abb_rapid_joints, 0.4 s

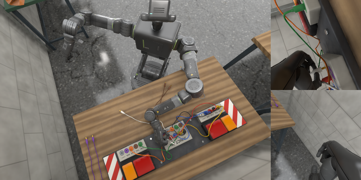R joints 131 87 -87 112 -102 95 -138, 422 -470 1042, 0 0 -100, 92 -38 0, 15, tips 17 26 107, 17 68 108, 6 43 74, -10 40 66, -22 39 59. L joints 108 24 -119 73 35 -87 35, 686 331 905, 0 93 -38, -100 0 0, 1, tips 18 -34 106, 19 -56 108, 7 -45 62, -10 -43 56, -22 -42 51. Torso joints 187. Base. Camera 693 132 1781, -28 -15 -95, -38 93 -4
T_ROB_R: MoveAbsJ [130.7,87.2,-87.1,111.7,-102.4,95.4,-137.7], vmax, fine, tool0;
T_ROB_R: g_MoveTo 14.6;
T_ROB_R: Set_thumb [17.2,25.9,106.5];
T_ROB_R: Set_index [17.1,68.0,107.8];
T_ROB_R: Set_middle [6.3,43.1,74.3];
T_ROB_R: Set_ring [-9.8,40.1,66.0];
T_ROB_R: Set_little [-21.6,38.9,59.4];
T_ROB_L: MoveAbsJ [108.3,23.9,-119.0,72.6,34.5,-87.3,35.1], vmax, fine, tool0;
T_ROB_L: g_MoveTo 1.4;
T_ROB_L: Set_thumb [18.4,-34.3,105.9];
T_ROB_L: Set_index [18.5,-56.5,107.6];
T_ROB_L: Set_middle [6.6,-45.0,61.8];
T_ROB_L: Set_ring [-10.2,-43.1,55.7];
T_ROB_L: Set_little [-22.1,-42.2,50.7];
Set_torso [186.5];
Set_base [0.0,0.0,0.0];

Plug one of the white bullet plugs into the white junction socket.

T_ROB_R: MoveAbsJ [130.7,87.2,-87.1,111.8,-102.5,95.3,-137.7], vmax, fine, tool0;
T_ROB_R: g_MoveTo 14.8;
T_ROB_R: Set_thumb [17.3,25.3,106.7];
T_ROB_R: Set_index [17.0,68.0,107.8];
T_ROB_R: Set_middle [6.3,43.1,74.2];
T_ROB_R: Set_ring [-9.9,40.1,65.7];
T_ROB_R: Set_little [-21.2,38.8,58.5];
T_ROB_L: MoveAbsJ [107.4,23.9,-119.1,72.5,34.0,-87.3,35.8], vmax, fine, tool0;
T_ROB_L: g_MoveTo 0.0;
T_ROB_L: Set_thumb [19.5,-46.9,98.9];
T_ROB_L: Set_index [21.6,-43.4,99.6];
T_ROB_L: Set_middle [6.6,-45.6,61.2];
T_ROB_L: Set_ring [-10.3,-43.0,55.6];
T_ROB_L: Set_little [-21.7,-42.3,50.9];
